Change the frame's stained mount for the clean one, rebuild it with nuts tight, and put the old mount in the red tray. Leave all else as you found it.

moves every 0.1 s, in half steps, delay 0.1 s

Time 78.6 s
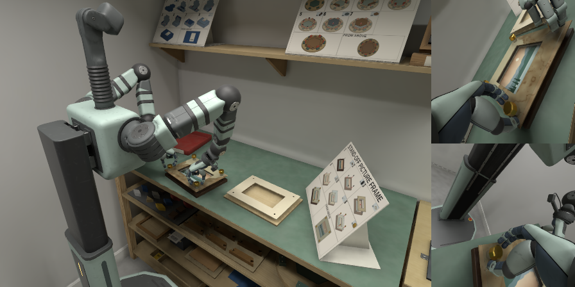C526 R476671504500600500403500524036t513515604i520563605m505563605r492534555e508562465 L439670544499600501407500462036t513485604i520436605m505437605r492466555e407559565

R499498499500546500500 L499498499497558500500e432504547
R499498499501552501500 L499498499497566500500
R497500500501558501500 L499498499499574499500
R499500499500568500500 L500500497499586501500
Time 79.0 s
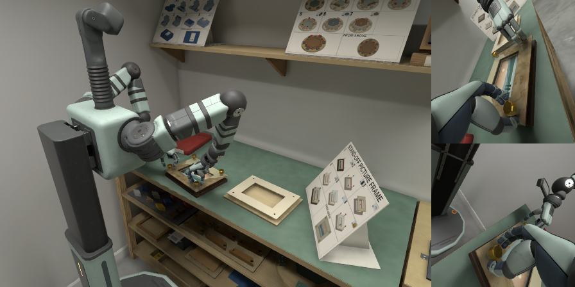C526 R476671504500600500419500559036t513515604i520563605m505563605r492534555e512564456 L439670544500600500400500508036t513485604i520437605m505437605r492466555e394560573

R499500499500578500500 L499500499499598501500
R499498499500582500500 L499498499500604500500
R500498497500584500500 L499498499500604500500
R500500500501584499500 L499500499499604501500
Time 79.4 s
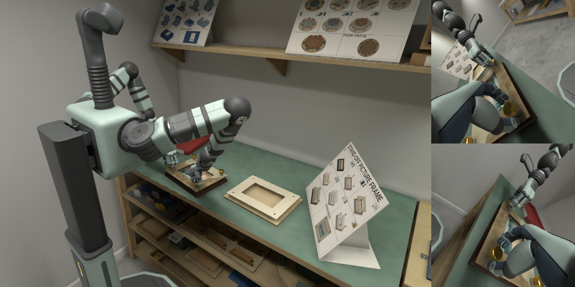C526 R476671504500600500468500595036t513515604i520563605m505563605r492534555e514567448 L439670544501600501433500574036t513485604i520437605m505437605r492466555e397559571

R500500500501580499500 L497500497499598501500
R499498499500568500500 L497498497499584501500
R499498499500558500500 L497498497499572501500
R497500500500550500500 L496500498500560503500
